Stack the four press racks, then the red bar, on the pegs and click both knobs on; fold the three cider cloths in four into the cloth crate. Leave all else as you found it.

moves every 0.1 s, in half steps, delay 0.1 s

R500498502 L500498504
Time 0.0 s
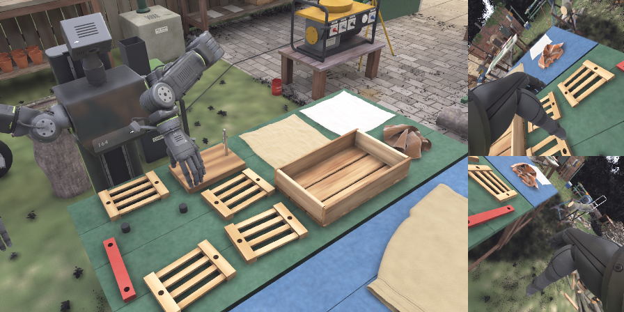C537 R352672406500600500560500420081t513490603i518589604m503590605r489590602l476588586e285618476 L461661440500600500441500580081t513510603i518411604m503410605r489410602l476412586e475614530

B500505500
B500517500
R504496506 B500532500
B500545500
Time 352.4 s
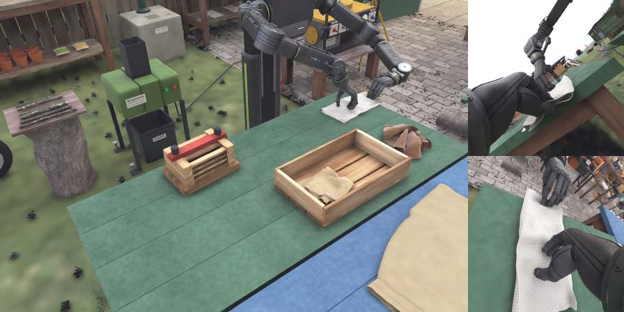C537 R610714609480598500598520503033t512517604i518562605m503562605r489563602l476565592e529634601 L643716629442571460559570540000t513469606i519457606m504456606r490460602l477454591e659677718

Lt500493498i499505498m500505499l500505500
Lt503468486i497517492m500507495
Ri500504500 Lt508450467i496527484m501511491
Rm500499500 Lt512443451i494533477m502515488
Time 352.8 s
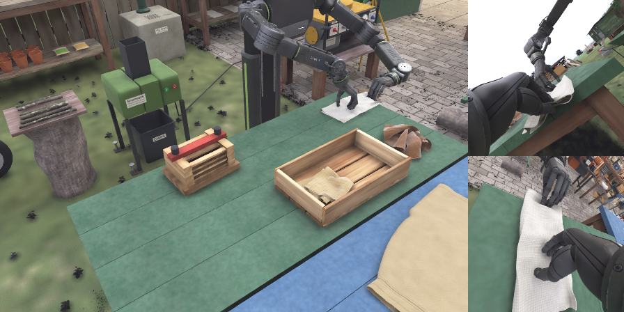C537 R610714609480598500598520503033t512517604i518562606m503563605r489563602l476565592e529634601 L643716629442571460559570540000t512469606i518457606m503458606r490462603l476459592e659677718

Rm500499500 Lt512445452m502516490
Rm499500500 Lt513449454m502517490
Rm500501500 Li494531478
hold
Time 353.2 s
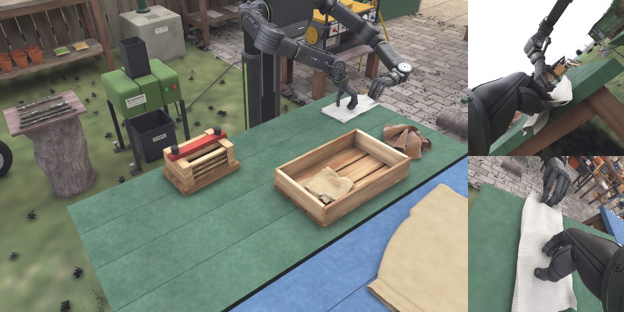C537 R610714609480598500598520503033t512517604i517562605m503562605r489563602l476565592e529634601 L643716629442571460559570540000t510463604i519460605m503457605r490462603l476460591e659677718

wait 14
R498502500 L498498502
R498498500 L498494500
R496490500 L496488500
R496482500 L496480498
R496474502498500500500i501501500 L494472498
R494470502i500498500 L492464498502500498500
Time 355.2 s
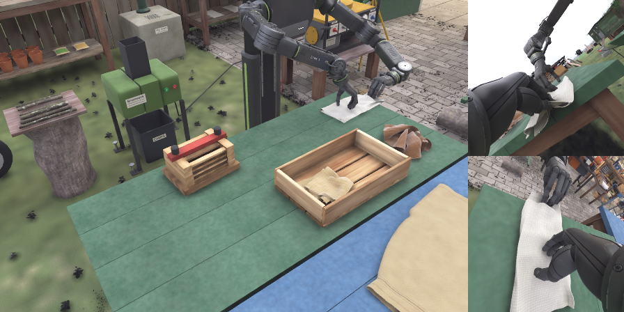C537 R609712609479598500598521503035t512517604i518566606m503563605r489563602l476565592e528633601 L643714629442571460559570540000t510463604i519460605m503456606r490462603l476460591e660676719

R494466500i500497500 L488454493504500494500
R490462496 L488446491506500492500
R479454487500504498500 L488436489506500492500
R463446478500506494500 L490430492506500492500
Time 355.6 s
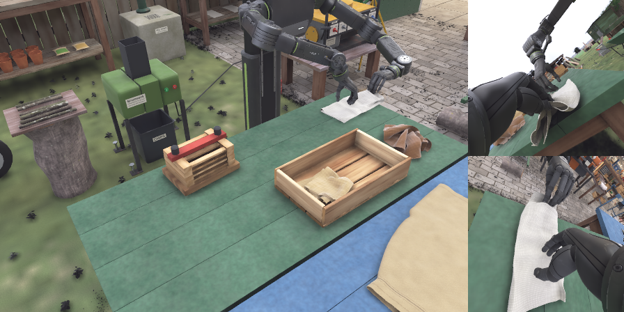C537 R608706608480598499598520502034t512517604i518563606m503563605r489563602l476565592e525629601 L641705627445575462561567542000t510463604i519460605m503456606r490462603l476460591e663672721

R444440467500506492500e426472494 L492424492506502490500
R430436459500506490500e412474498 L496422494507502488500
R426438454500506490500e408478502 L500416496509502486500
R428440457501506488500e404484507 L502414498509502486500
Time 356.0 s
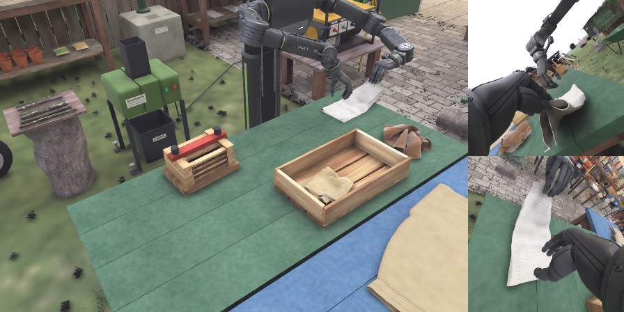C537 R598695602485599500599515498034t512517604i518563606m503563605r489563602l476565592e510625600 L641692626450580466566560545000t510463604i519460605m503456606r490462603l476460591e666664721

R432442459499504488500 L504410498509502486500
R432446459499504488500 L506410498509502486500
R430446457499504488500 L506410498509500486500
R428450457501504488500 L508412500509500486500
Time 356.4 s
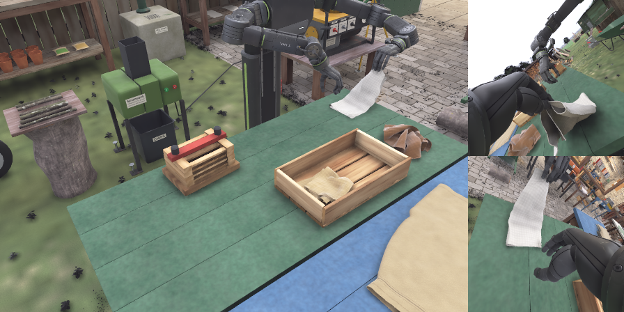C537 R586686594493600499600507496034t512517604i518563606m503563605r489563602l476565592e493624603 L642677626457585471571552547000t510463604i519460605m503456606r490462603l476460591e670655720

R428454457501502488500 L510414502509500488500
R428460457500502490500 L514414507508500490500e509444488
R428464455 L518416509506500490500e508438490
R428468455 L521418511506500490500e506438490
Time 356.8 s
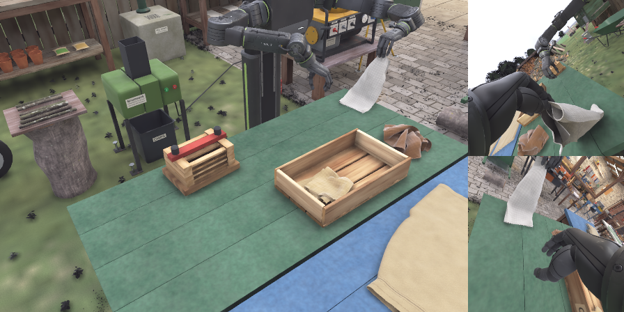C537 R574679586500600500600500494034t512517604i518563606m503563605r489563602l476565592e480626607 L645662626463589475574545550000t510463604i519460605m503456606r490462603l476460591e671645719

R432472457 L523426511506500490500
R440478463 L521434511504500490500
R453484470 L518450511504500492500
R465488478 L514462509
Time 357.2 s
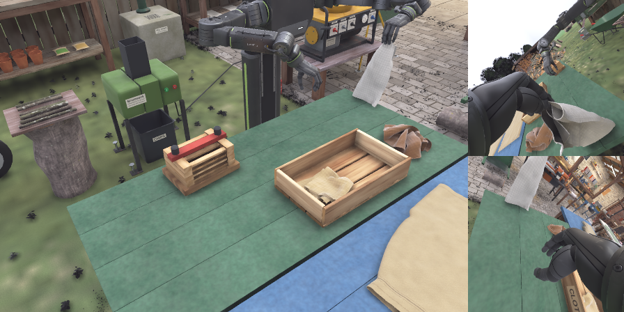C537 R563674579500600500600500494034t512517604i518563606m503563605r489563602l476565592e473627611 L649651628468592478577539551000t510463604i519460605m503456606r490462603l476460591e672637718

L508478506
hold
R498498500
L500498502
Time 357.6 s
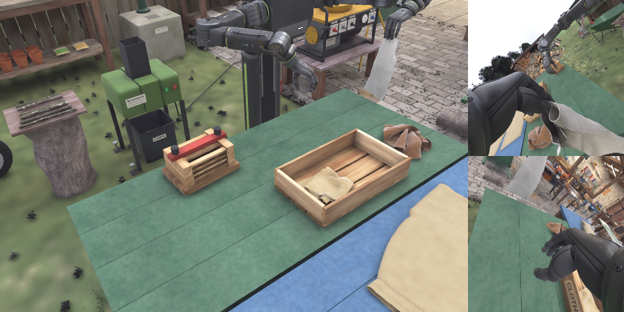C537 R561674577500600500600500494034t512517604i518563606m503563605r489563602l476565592e472627611 L650648628469593479577538551000t510463604i519460605m503456606r490462603l476460591e672636718

hold
hold
hold
hold
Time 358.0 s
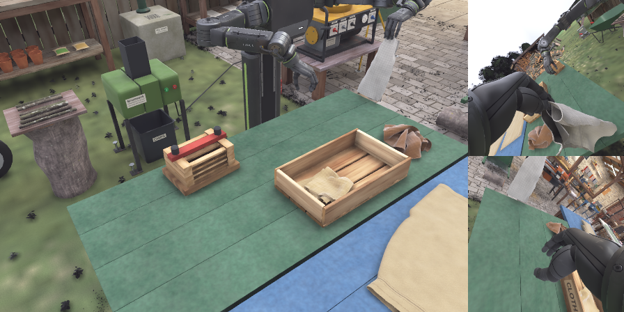C537 R561674577499600500600500494034t512517604i518563606m503563605r489563602l476565592e472627611 L650648628469593479577538551000t510463604i519460605m503456606r490462603l476460591e672636718

hold
hold
hold
hold
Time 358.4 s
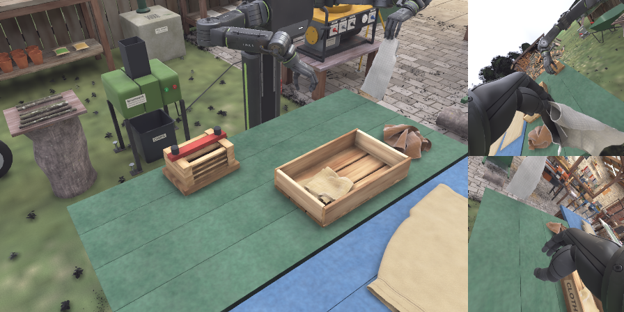C537 R561674577499600500600500494034t512517604i518563606m503563605r489563602l476565592e472627611 L650648628469593479577538551000t509462604i518461605m503456606r490462603l476460591e672636718

Li494529479
hold
hold
hold
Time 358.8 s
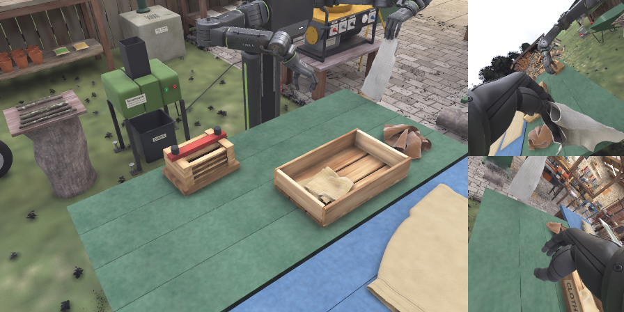C537 R561674577499600500600501494034t512517604i518563606m503563605r489563602l476565592e472627611 L650648628469593479577538551000t509462604i518461605m503456606r490462603l476460591e672636718

hold
hold
hold
hold
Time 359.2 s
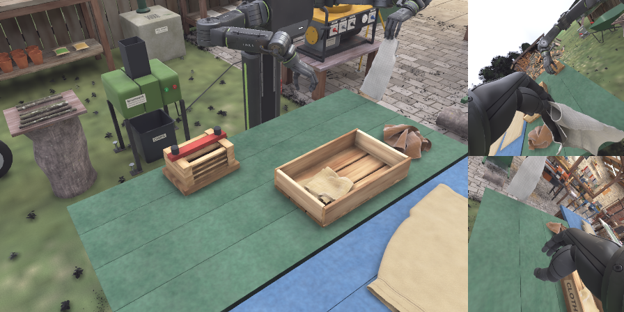C537 R561674577499600500600500494034t512517604i518563606m503563605r489563602l476565592e472627611 L650648628469593479577538551000t509462604i518461605m503456606r490462603l476460591e672636718

hold
hold
hold
hold
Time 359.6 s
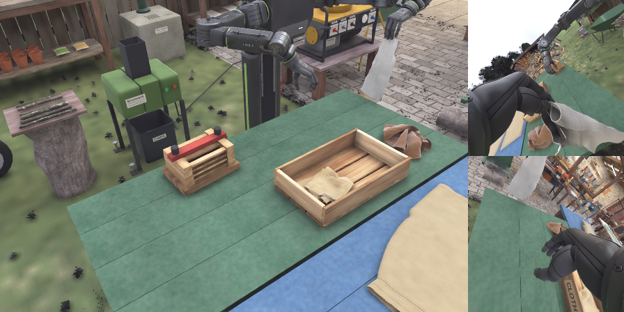C537 R561674577499600500600500494034t512517604i518563606m503563605r489563602l476565592e472627611 L650648628469593479577538551000t509462604i518461605m503456606r490462603l476460591e672636718

hold
hold
hold
hold
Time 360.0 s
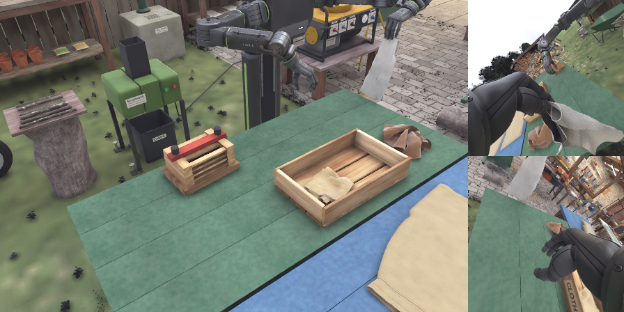C537 R561674577499600500600501494034t512517604i518563606m503563605r489563602l476565592e472627611 L650648628469593479577538551000t509462604i518461605m503456606r490462603l476460591e672636718

hold
hold
hold
hold
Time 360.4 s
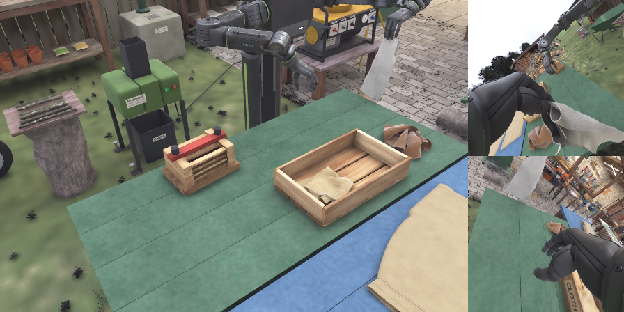C537 R561674577499600500600501494034t512517604i518563606m503563605r489563602l476565592e472627611 L650648628469593479577538551000t509462604i518461605m503456606r490462603l476460591e672636718

hold
hold
hold
R500496502 L500496502
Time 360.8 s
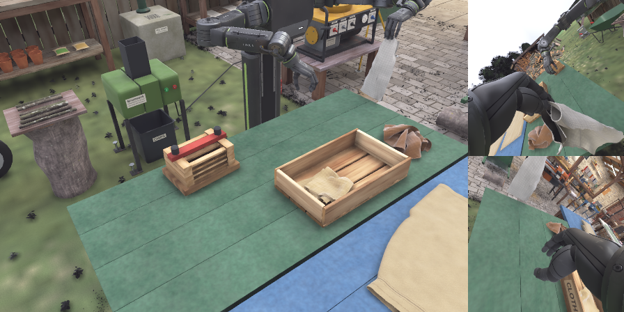C537 R561674577499600500600500494034t512517604i518563606m503563605r489563602l476565592e472627611 L650648628469593479577538551000t509462604i518461605m503456606r490462603l476460591e672636718

R500486502e504482498 L500486502e498486496
R500470502e504466498 L500470504e498468496
R500452504e504448498 L498452504e498450496
R500440504e504442498 L498442504500500498500e498442496
